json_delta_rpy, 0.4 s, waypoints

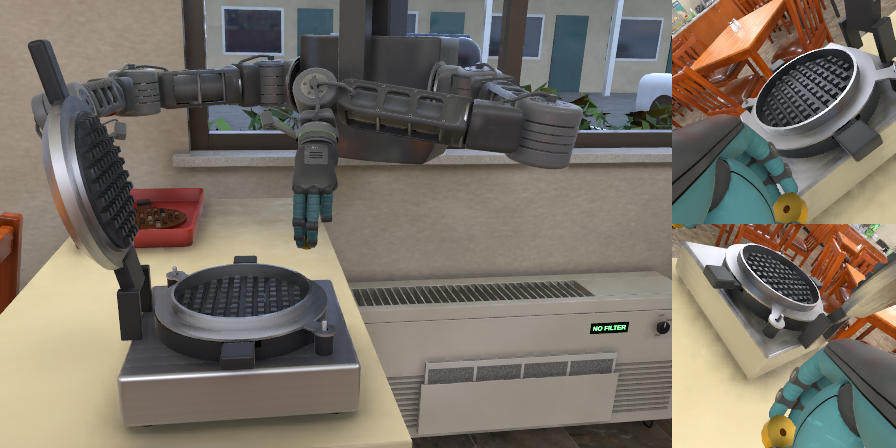R 675 -139 954, 1 0 -100, 47 88 1, 21, tips 15 28 124, 24 64 126, 6 65 125, -10 42 56. L 530 128 976, 0 0 -100, -87 -49 0, 22, tips 15 -29 124, 24 -65 125, 6 -65 125, -10 -42 56. Base. Camera 1284 560 1261, -85 -43 -29, -46 89 2

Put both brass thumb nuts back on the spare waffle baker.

{"right": {"position": {"x": -6.3, "y": 61.0, "z": 42.5}, "rotation": {"roll": -0.2, "pitch": 0.6, "yaw": 0.2}, "grip": 0.07, "thumb": {"thumb_x": 2.7, "thumb_y": 21.3, "thumb_z": -6.5}, "index": {"index_x": -1.7, "index_y": -10.8, "index_z": -3.1}, "middle": {"middle_x": 0.6, "middle_y": -9.6, "middle_z": -3.6}, "ring": {"ring_x": 0.0, "ring_y": 0.5, "ring_z": -0.3}}, "left": {"position": {"x": 82.6, "y": 56.4, "z": 18.7}, "rotation": {"roll": 0.2, "pitch": 0.2, "yaw": 7.9}, "grip": 0.07, "thumb": {"thumb_x": 2.1, "thumb_y": -18.5, "thumb_z": -6.1}, "index": {"index_x": -1.4, "index_y": 10.1, "index_z": -2.9}, "middle": {"middle_x": -0.2, "middle_y": 8.6, "middle_z": -3.5}, "ring": {"ring_x": -1.0, "ring_y": -0.8, "ring_z": -0.9}}, "base": {"forward": -0.2, "left": 0.3, "turn_left": 0.0}}
